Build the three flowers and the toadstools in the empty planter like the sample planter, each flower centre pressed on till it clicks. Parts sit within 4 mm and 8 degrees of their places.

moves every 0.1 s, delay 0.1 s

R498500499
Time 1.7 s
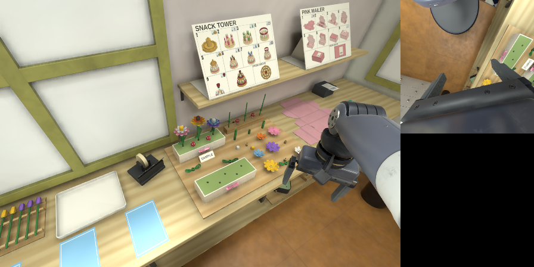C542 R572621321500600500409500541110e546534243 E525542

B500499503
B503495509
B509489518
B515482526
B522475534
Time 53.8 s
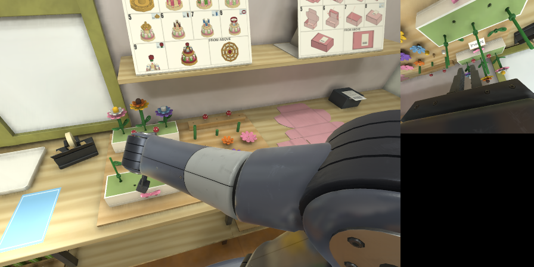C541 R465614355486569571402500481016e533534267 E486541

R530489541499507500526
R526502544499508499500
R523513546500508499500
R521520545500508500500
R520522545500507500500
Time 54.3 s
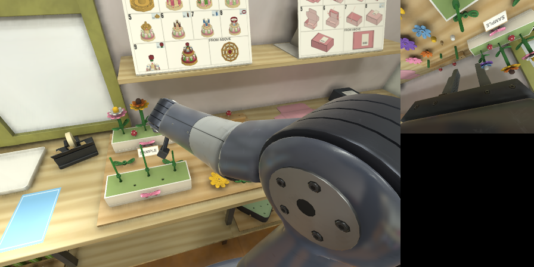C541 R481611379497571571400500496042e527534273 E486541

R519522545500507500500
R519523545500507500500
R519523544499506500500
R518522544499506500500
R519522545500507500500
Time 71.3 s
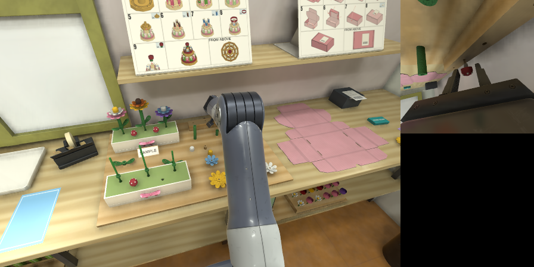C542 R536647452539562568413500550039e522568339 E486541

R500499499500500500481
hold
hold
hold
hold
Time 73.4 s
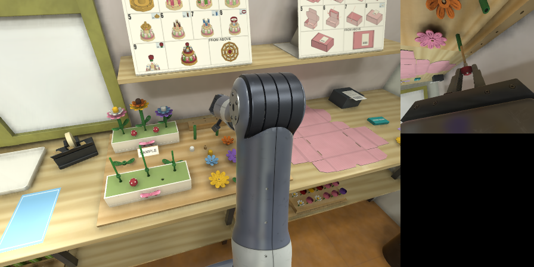C542 R539629423537561570412500547025e526547314 E486541

R480477455499494500500
R474482455499494500500
R469488457500493500500
R466493459500492500500
R463497459499492501500
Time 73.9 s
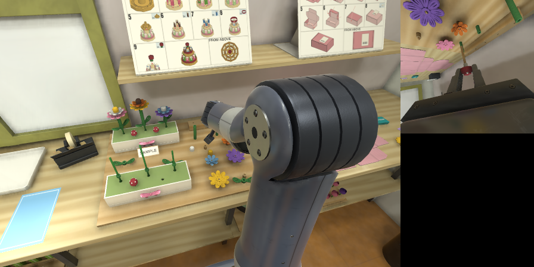C541 R528619401529561573407500537025e526536289 E486541

R462500460499492501500
R461501461500492500500
R461500462500493500500
R461500461499493500500
R461501461499493500500
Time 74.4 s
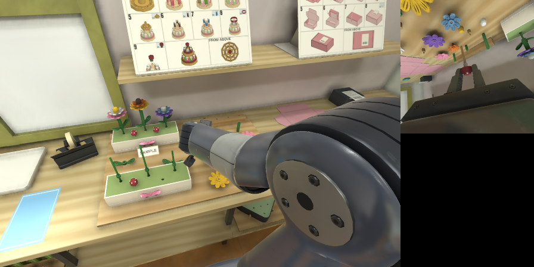C541 R508619379519561577403500524025e529534272 E486541

R461501461499493501500
R460501462500492501500
R457503465500492500500
R454506470499492500500
R457509480499493500500
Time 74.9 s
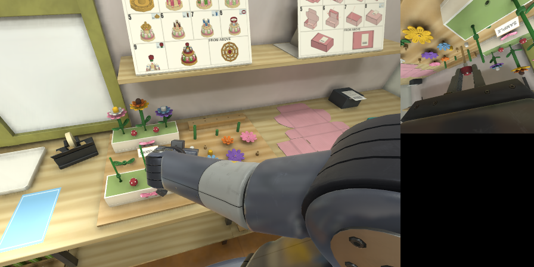C541 R484620357507561579400500509025e533534266 E486541

R462511488499495500500
R471510495500496501500
R480507498500497501500
R488504499
R492503500500499500500
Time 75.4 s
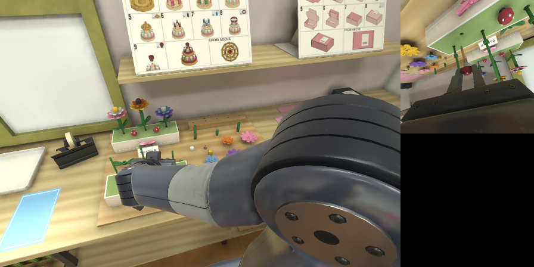C541 R468624351501562578400500501025e525534272 E486541

R496501501500499500500
R499500501
R500500500
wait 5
R501500501
hold
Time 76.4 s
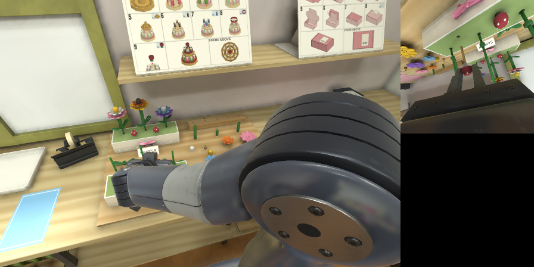C541 R467625352500562578400500501025e523534273 E486541

hold
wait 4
R502503500499500500500
R502507501498500500500
R502510501498500500500
R501511500
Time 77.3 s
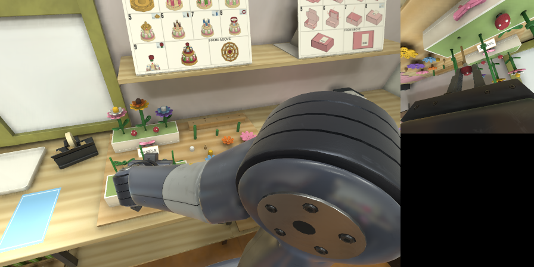C541 R467627352500563578400500501025e522534273 E486541

R501510500
R501508500
R501507500
R501508500
R500510500
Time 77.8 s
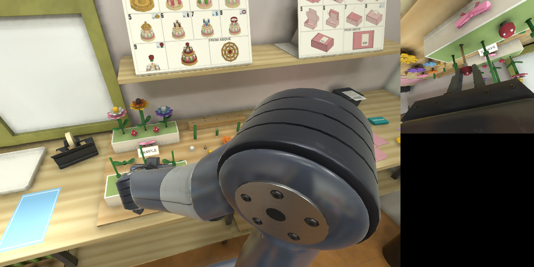C541 R467632352500564577400500501025e519535276 E486541

R500512500
R500516500
R501520500
R501517500
R501511500
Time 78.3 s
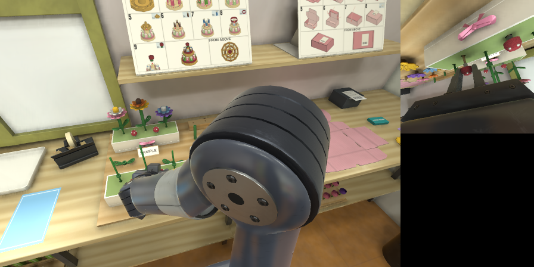C541 R467639352501564577400500501025e513536279 E486541

hold
R501501500
hold
hold
R500499500500500501510
hold
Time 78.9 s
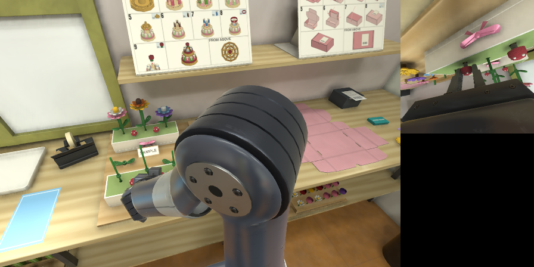C541 R467643352501564577400500501025e510537281 E486541

R501500500
hold
hold
hold
R502490502
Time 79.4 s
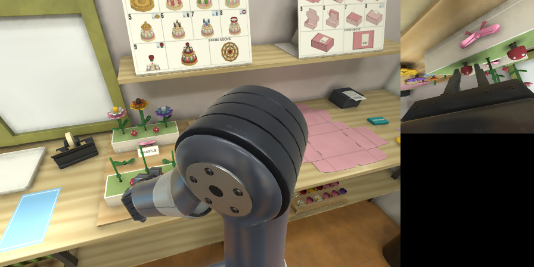C541 R467643352500564577400499501035e510537281 E486541

R503482503
R507483504499502500500
R510488503497505500500
R513494502496507500500
R515497501496508500500
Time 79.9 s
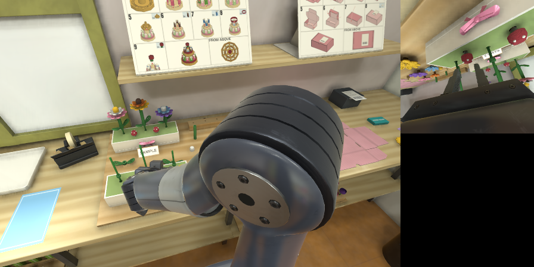C541 R469637353503565576400499504035e516535278 E486541

R519500502496509501500
R522501502495510501500
R522501501495511502500
R519501501495512503503
R522501501494514504500
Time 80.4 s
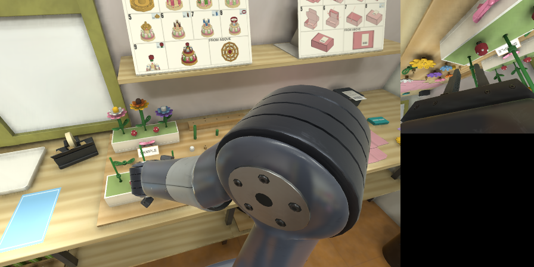C541 R479636354514572568402499522035e519535277 E486541

R526501502493515505500
R529501502493516505500
R530501501494517505500
R530501501494516506500
R529501502493516506500
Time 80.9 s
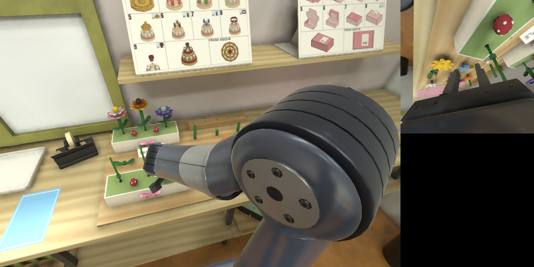C541 R493637355525581553413495549038e523535277 E486541

R529501502493517505500
R528501501493517505500
R528501500493516506500
R527501501494516506500
R524502501494516505500
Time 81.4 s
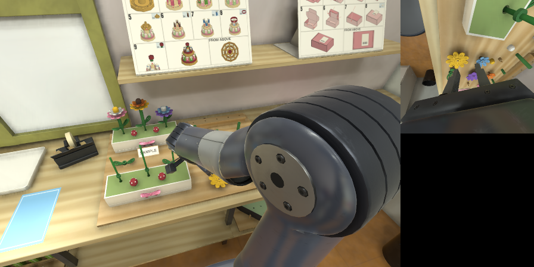C541 R508638356529590533433494574038e525534277 E486541

R520503500493516505500
R517504499493515505500
R515505500494514505500
R517507501496513505500
R519509502498513505500
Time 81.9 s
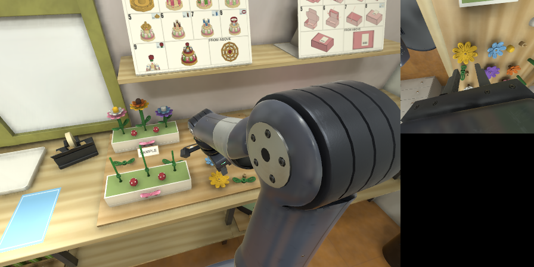C541 R518639356527595515455498589038e526535282 E486541

R522513502498514506500
R523517502498515507500
R520518502499514507500
R515516501499512506500
R509511500499509504500
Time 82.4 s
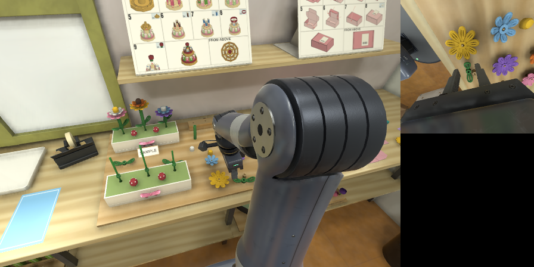C541 R530648358517598504483499599038e528536290 E486541

R506508500499506503500
R504505500500504502500
R502503500
R501501500500501500500
hold
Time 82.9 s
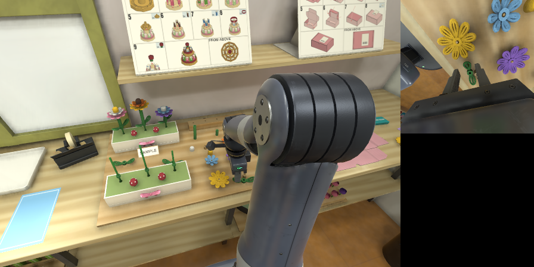C541 R533652358512599501494500600038e529537293 E486541

R501500500
hold
hold
hold
R501508499500501501497
R502517499499501500500
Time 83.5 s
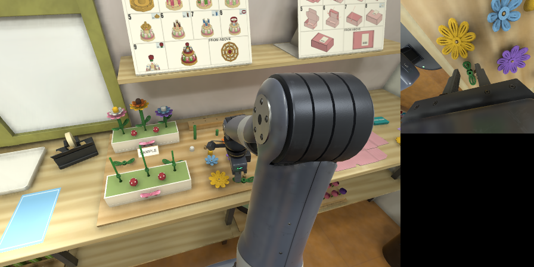C541 R533652358512599501494500600037e529537294 E486541

R503521500
R503518500
R502511500
hold
R500500499
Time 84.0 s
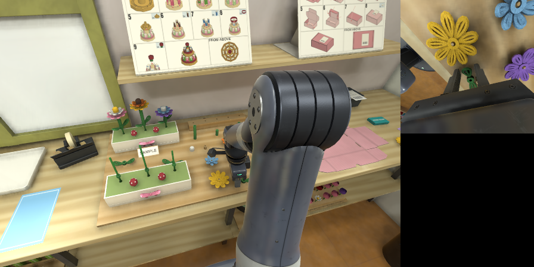C542 R534661358512599500495501600035e530540301 E486541

R500499499500500500481
hold
hold
hold
hold
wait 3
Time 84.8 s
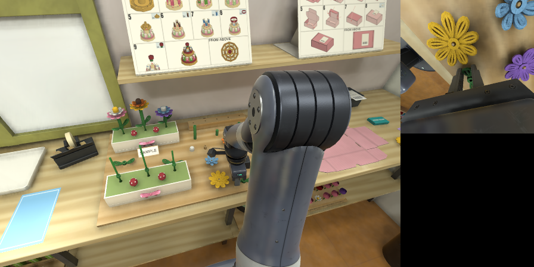C541 R534661358512599500495501600021e530540301 E486541

R501491500
R500482499
R497481498501499501500
R492483496500497501500
R483482493500494500500
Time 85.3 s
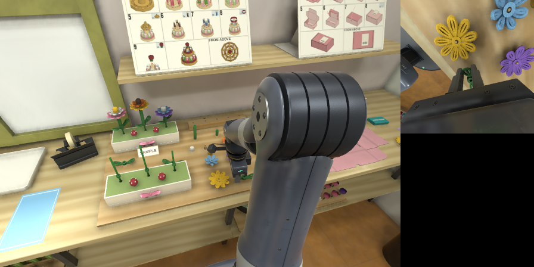C541 R533654357511599501494500600021e530538296 E486541

R474479490500491500500
R466475487500489500500
R461472485500488500500
R459470484500487500500
R458470484499486501500
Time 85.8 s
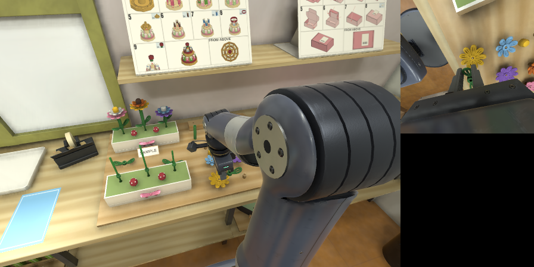C541 R519643352512599503478500597021e527535283 E486541

R458470484499487501500
R458470484500487501500
R458470484500487501500
R458469484500486501500
R457470485500485500500
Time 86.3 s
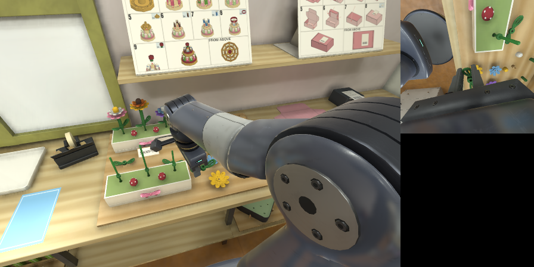C541 R494625342511599506452500588021e528534272 E486541

R457472487499485500500
R461478490499486501500
R465483494500487501500
R463485497500489501500
R458487499500490500500
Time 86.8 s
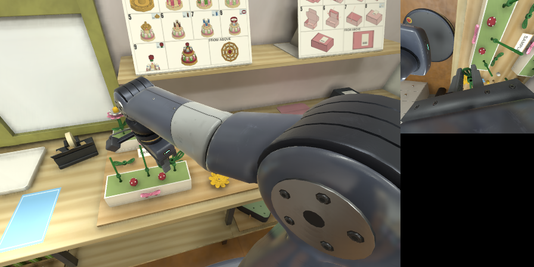C541 R472612336509599509431500572021e527534272 E486541

R452489502500489500500
R449492505500488501500
R454495507500489501500
R462498507500491501500
R473499506500493501500
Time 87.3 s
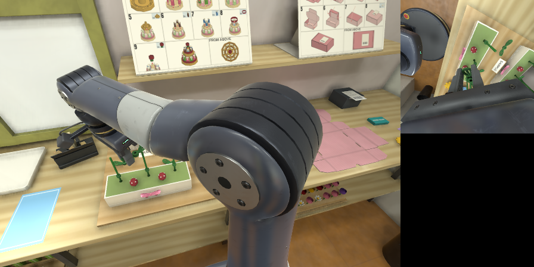C541 R449608338507599510419500558021e513537282 E486541

R482500504500495500500
R489499503500497500500
R494499502
R497499501500499501500
hold
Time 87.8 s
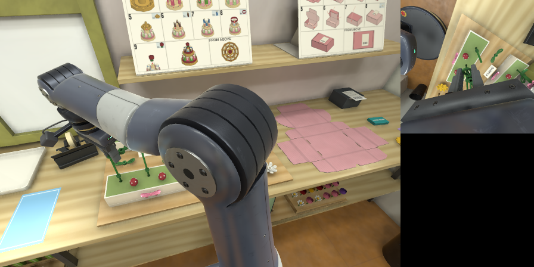C541 R439608340506599510414500551021e505539286 E486541

hold
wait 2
R494500500
R486501500
R479503501
R478504501
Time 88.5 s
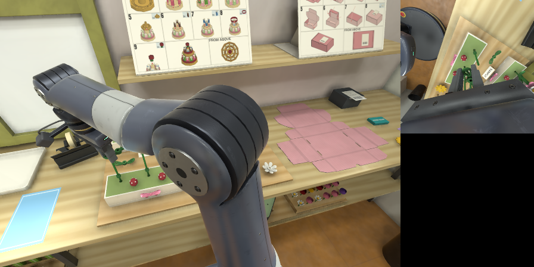C541 R435608340505599510414499551021e503540287 E486541

R484507501501500500500
R493510500
R499510499
R501508500
R501507500
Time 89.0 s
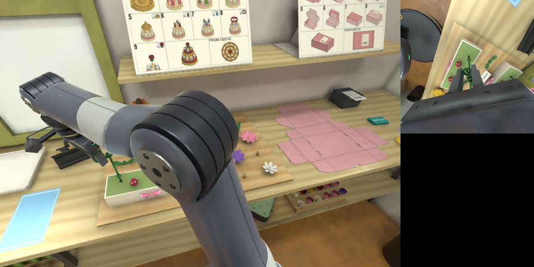C541 R428612340506599511414499551021e497543289 E486541

R501508500
R501509500
R500511500
R500517500
R500522500
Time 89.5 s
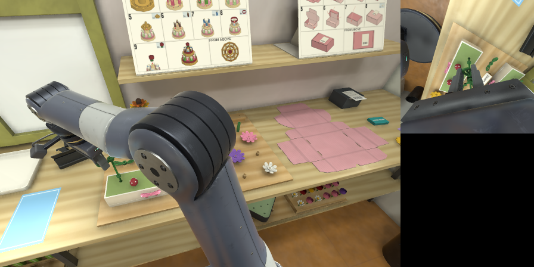C541 R428617340505599511414499551021e496543290 E486541

R500525500
R500525500
R500525500
R500522500
R500517500
